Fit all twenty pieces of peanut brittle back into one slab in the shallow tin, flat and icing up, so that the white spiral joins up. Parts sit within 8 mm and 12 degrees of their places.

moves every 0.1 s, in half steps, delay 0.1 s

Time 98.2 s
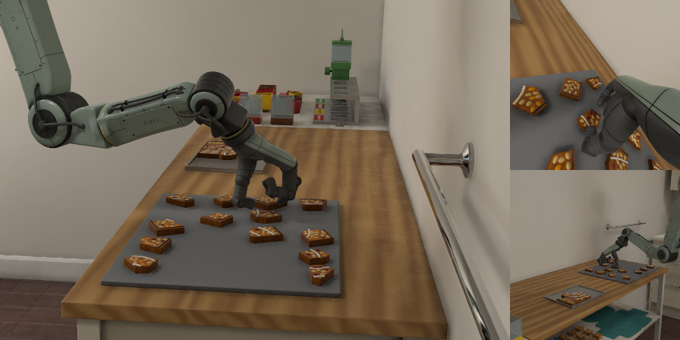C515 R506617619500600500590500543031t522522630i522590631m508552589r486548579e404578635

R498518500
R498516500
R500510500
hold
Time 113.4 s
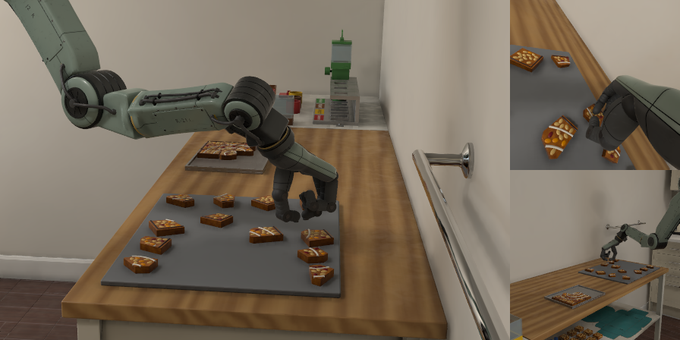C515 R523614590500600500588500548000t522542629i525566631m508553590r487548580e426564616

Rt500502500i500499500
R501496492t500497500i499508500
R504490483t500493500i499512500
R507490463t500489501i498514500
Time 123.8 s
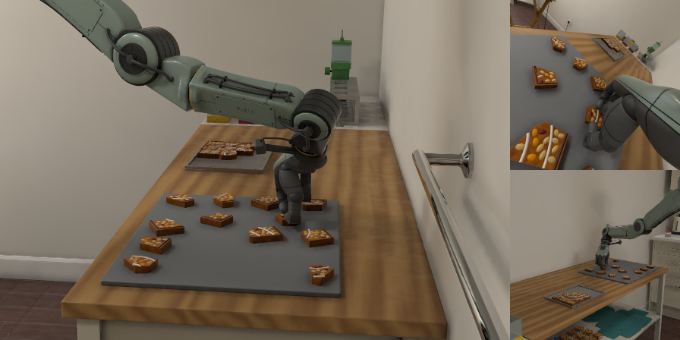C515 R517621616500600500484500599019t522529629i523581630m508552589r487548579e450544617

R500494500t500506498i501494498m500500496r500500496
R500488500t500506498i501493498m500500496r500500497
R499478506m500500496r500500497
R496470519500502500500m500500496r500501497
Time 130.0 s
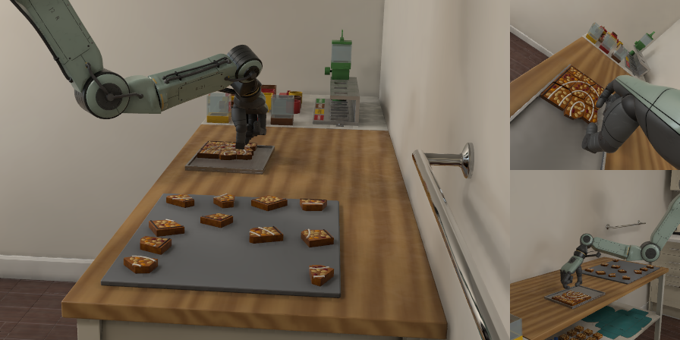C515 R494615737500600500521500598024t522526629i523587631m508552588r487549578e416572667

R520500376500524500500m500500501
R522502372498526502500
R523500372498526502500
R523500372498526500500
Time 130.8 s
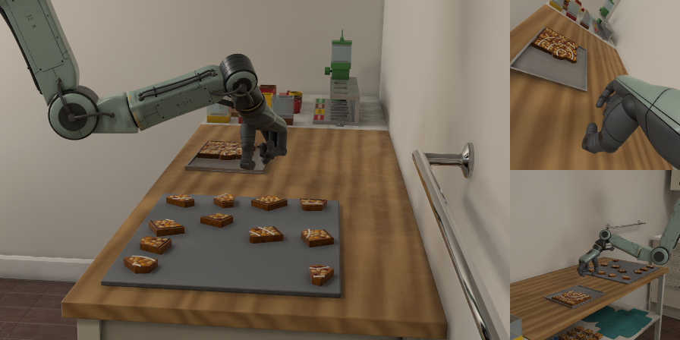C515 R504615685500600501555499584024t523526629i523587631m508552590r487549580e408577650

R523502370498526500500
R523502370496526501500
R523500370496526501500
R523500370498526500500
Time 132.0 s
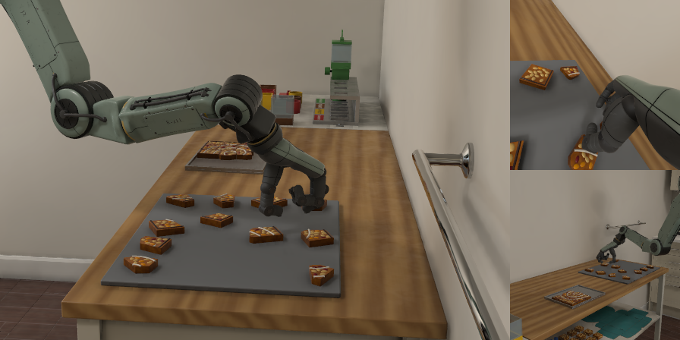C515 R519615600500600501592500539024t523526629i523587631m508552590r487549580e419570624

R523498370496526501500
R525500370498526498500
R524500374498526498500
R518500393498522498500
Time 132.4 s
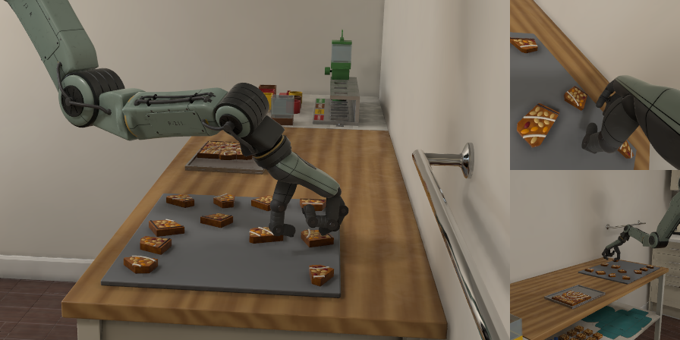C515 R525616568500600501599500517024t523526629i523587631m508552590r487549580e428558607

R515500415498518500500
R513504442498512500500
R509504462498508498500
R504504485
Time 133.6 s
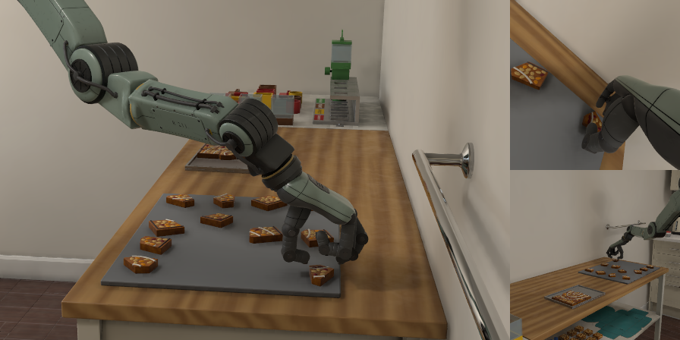C515 R529619550500600500600500504024t523526629i523587631m508552590r487549580e434549598

R500510500
hold
hold
hold
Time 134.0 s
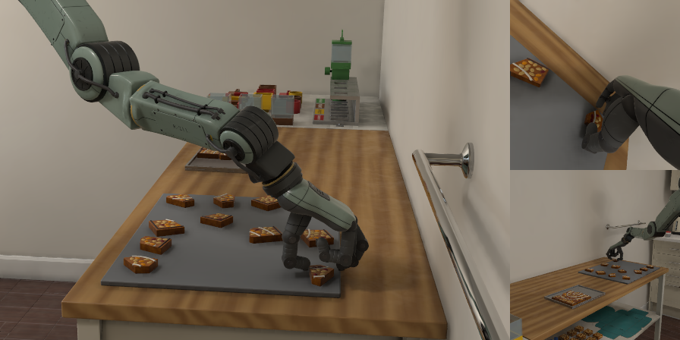C515 R529621550500600500600500504024t523526629i523587631m508552590r487549580e434548598

Rt500504500i500496500
Rt500505500i500494500
hold
Ri501494500
Rt500499499i501498499
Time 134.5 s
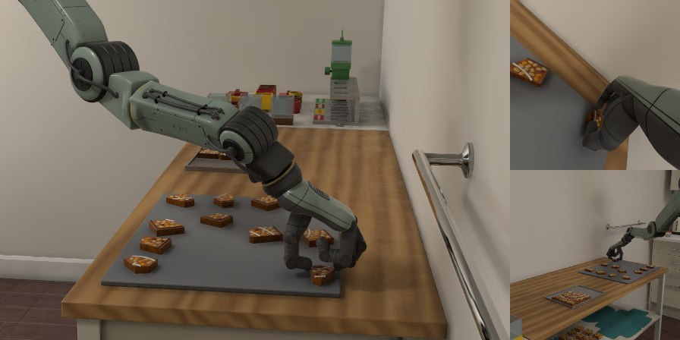C515 R529621550500600500600500504019t523530629i523582631m508552590r487549580e434548598

Rt500501499i501496498m500500498r500500498
Rt500504498i500495497m500499496r500500496
Ri500496498
R500496500t500502499i500498499m500500496r500500496
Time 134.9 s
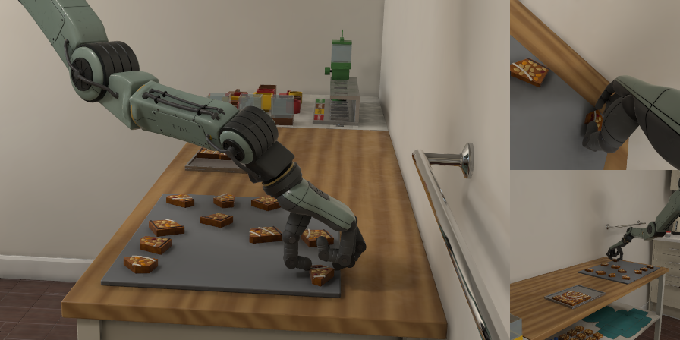C515 R529621550500600500600500504019t522529629i523581631m508552587r487549577e434548598

R500488500t500501499m500500496r500500497
R499476506m500500496r500500497
R496468519m500500497r500501497
R492470543500498500500m500501498
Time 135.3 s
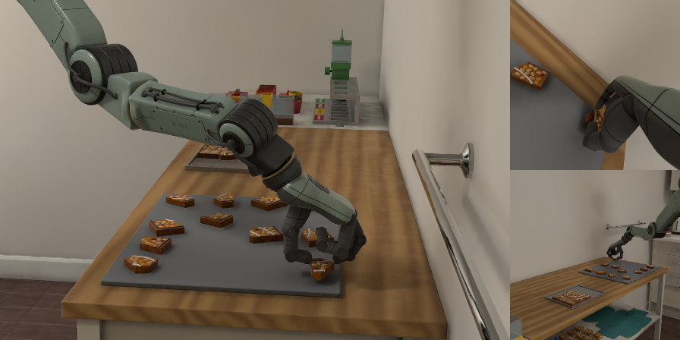C515 R529617551500600500600500504018t523529629i523582631m508552582r487549573e433549599

R485482573500494500500
R481492597500494502500t500502499i501497499m500501499
R479498614500494502500i501496499m500501498r500501498
R478500622500492500500t500503498i501495498m500501497
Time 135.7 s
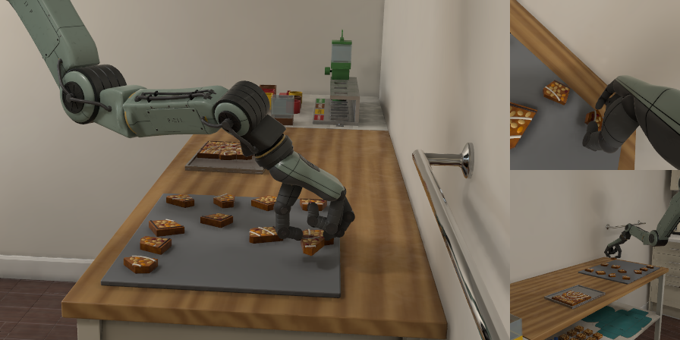C515 R525613568500600500600500507019t523529629i523582631m508553580r487550571e427560609

R476502624502490500500m500501497r500501497
R476502624502492502500t500504498i500494497
R476502624502492502500m500500498r500501498
R476502624502492500500i501494498
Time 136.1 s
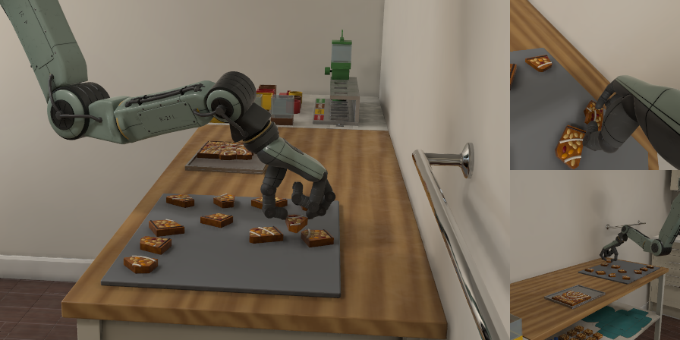C515 R519613595500600500599500513019t523530629i523582631m508554577r487551568e417571624

R476502624500492500500
R476500624500492502500
R476500622502492502500
R477500620502492500500
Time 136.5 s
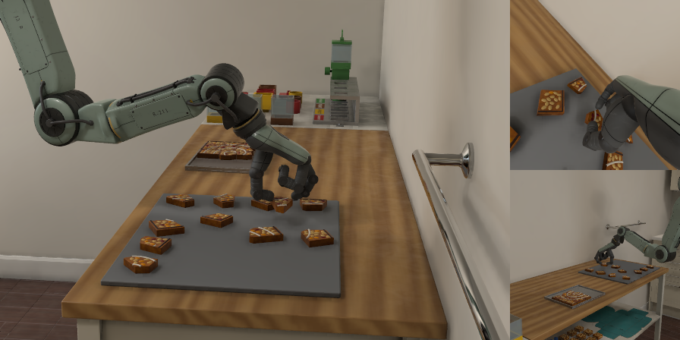C515 R513614626500600499598500519019t523530629i523582631m508554576r487552567e405578639

R478502622502490500500
R476500622502490502500
R476500622502492502500
R478500622502492500500
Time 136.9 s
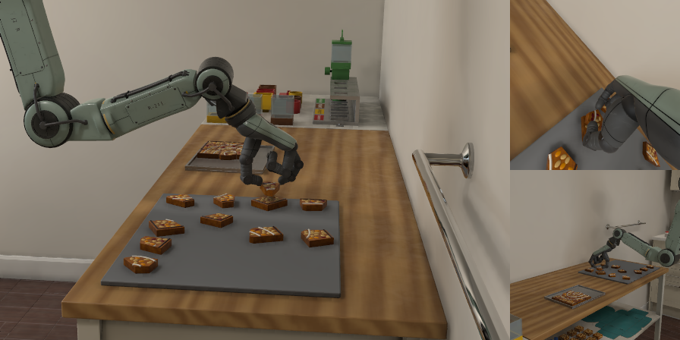C515 R508614649500600499597500525019t523530629i523582631m508554576r487552567e399580644

R475500620502492500500
R475500620502492500500
R475502620502492500500
R478500622502492500500
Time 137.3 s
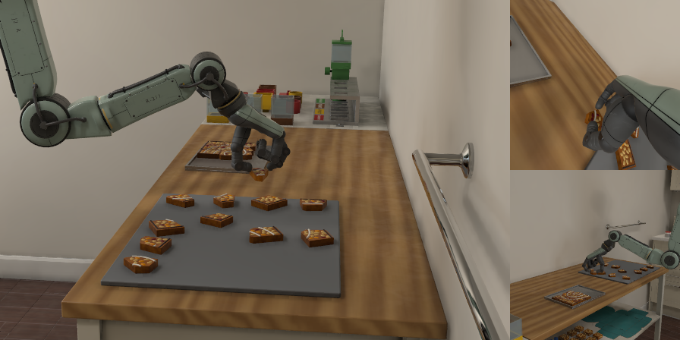C515 R503614676500600499595500531019t523530629i523582631m508554576r487552567e394581650

R478498622502492500500
R477498620500492500500
R475500620502492502500
R476500622502492502500
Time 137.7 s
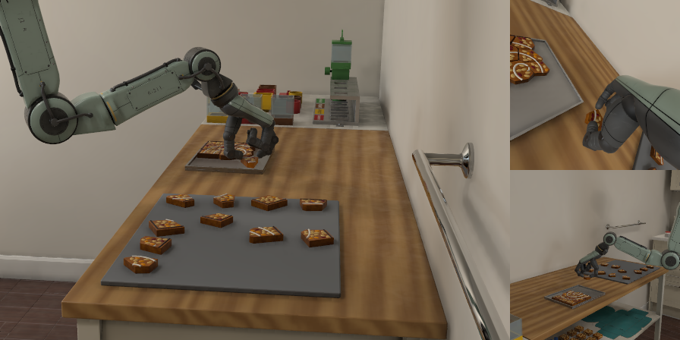C515 R497614703500600499593500536019t523530629i523582631m508554576r487552567e394581655

R478500622502492500500
R478502610502492500500
R482504591502494500500
R488508564502496500500
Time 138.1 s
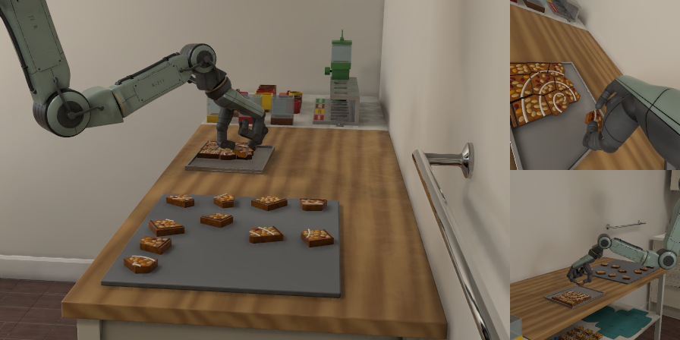C515 R492614729500600499591500541019t523530629i523582631m508554576r487552567e398579663

R493512539
R496512519502498500500
R499506506t500502499i500496498
Rt500500499i500497499m500500501r500499501
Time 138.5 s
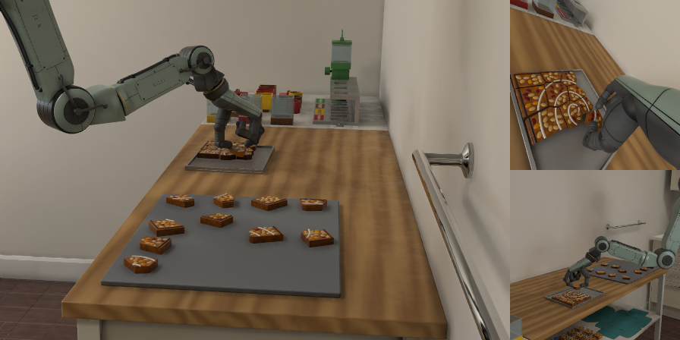C515 R490617736500600500590500543019t523530629i523582631m508554576r487552567e399578667

Rm500499503r500499502
Rr500499503
Rm500499503r500499503
hold
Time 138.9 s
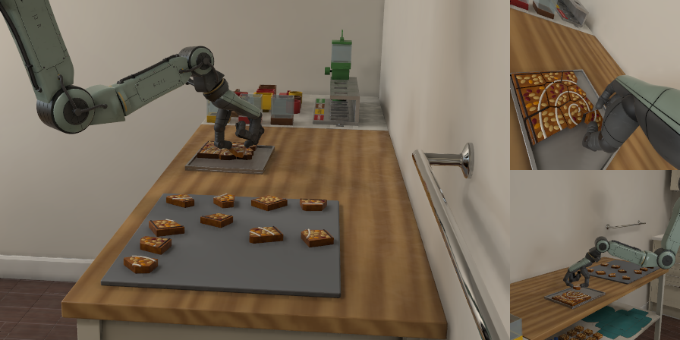C515 R490616737500600500590500543019t523529628i523582631m508553579r487550570e399578667

hold
R500502500493498495500
R498506502489496491500
R499510504491496493500
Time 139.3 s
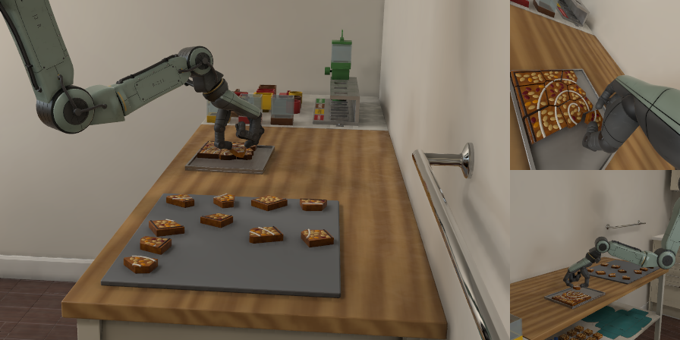C515 R490617736503600497590499544019t523529628i523582631m508553580r487550571e399578667

R500512502
R500512502
R498510502
R499510504
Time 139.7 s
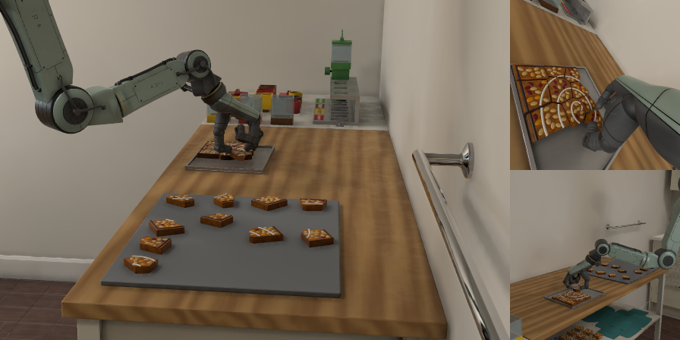C515 R490619737505600494589498545019t523529628i523582631m508553580r487550571e398578667

R499510504
hold
hold
hold
R500500500i500499500
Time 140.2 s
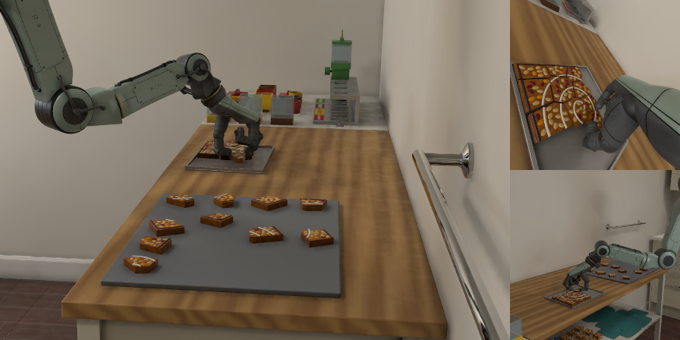C515 R490621737505600494589498545019t523529628i523582631m508553580r487550571e398578667

Ri500499500
Rt500499500i500501500
hold
Rt500498500i500502500
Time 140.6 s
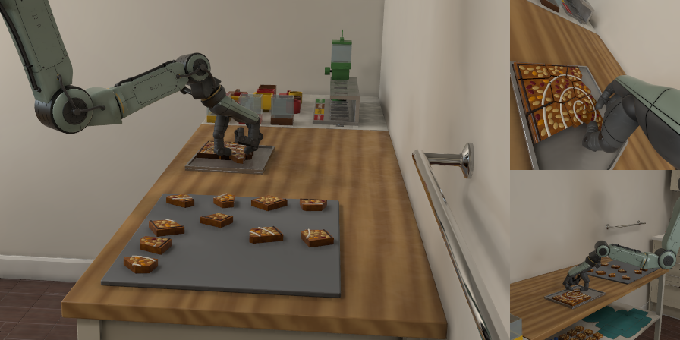C515 R490621738505600495589498545020t523528628i523582631m508553580r487550571e398578667

hold
hold
Ri500501500
Rt500501500
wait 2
R499482492503504504500t500497500i499503500
R497466478507508505500
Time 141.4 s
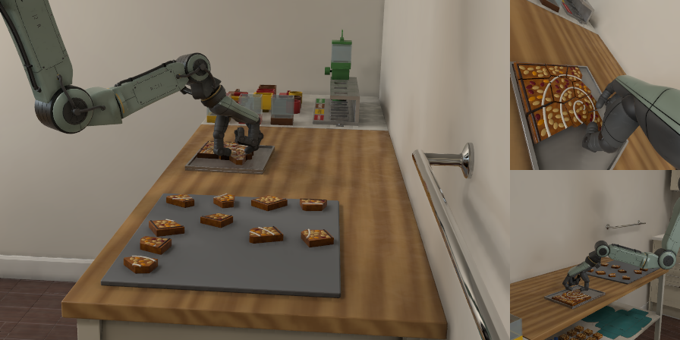C515 R490621738505600494589498545021t523528628i523584631m508553580r487550571e398578667

R491470449509518505500i500503500m500500504r500499503
R485484419507528505500m500500507r500499506
R479494398504536503500m500500507r500499506
R477500384500542502500m500500505r500499505
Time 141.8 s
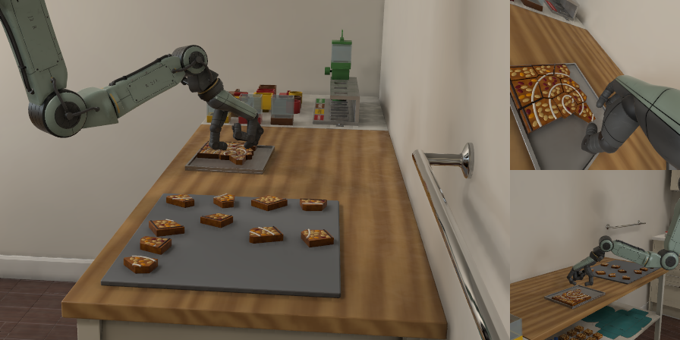C515 R488615724500600500596500530026t523525628i522588631m508552585r487549575e392581659

R476502380498544500500m500500503
R476500380498544500500r500500502
R476502378498544500500
R474502378498544500500
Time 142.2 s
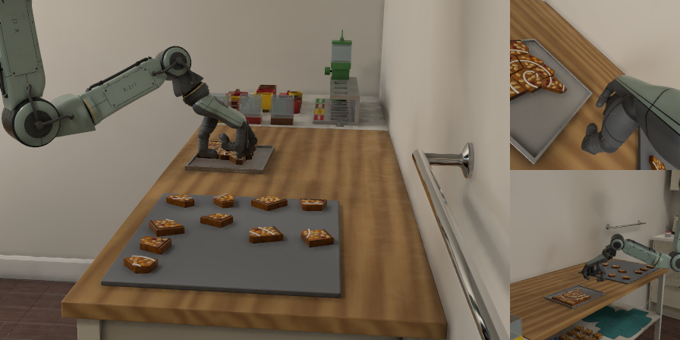C515 R483615701500600501600500501026t523525628i523588631m508552589r487548579e383582652

R474502378498544500500m500500501
R476502378496544503500
R476502380496544503500
R476500380498544500500
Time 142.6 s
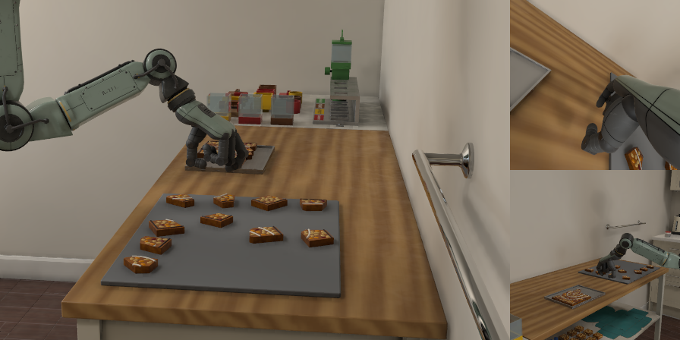C515 R477615671500600501593501464026t523525628i523588631m508552590r487548580e370582646

R476500378498544500500
R474502376496544501500
R476502378496544501500
R476500378496544501500
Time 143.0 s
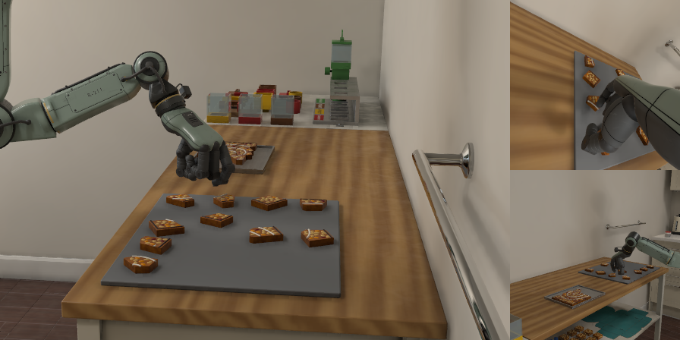C515 R473615648500600501580501439026t523525628i523588631m508552590r487548580e365582645

R476500378496544501500
R476502378498546500500
R476500378498546500500
R476500378496544501500
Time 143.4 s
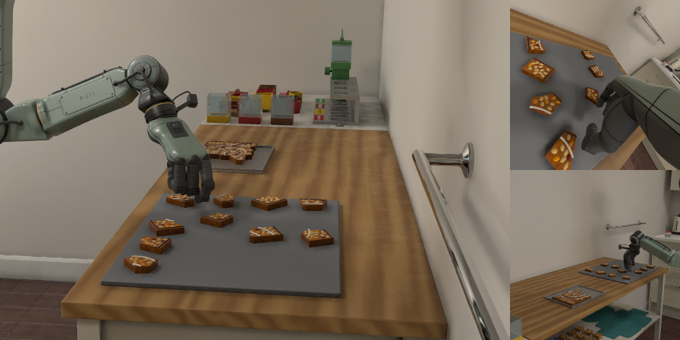C515 R467615618500600502551501414026t523525628i523588631m508552590r487548580e366582649

R476500378496544503500
R476500378496544503500
R476500376496544501500
R474502376496544501500
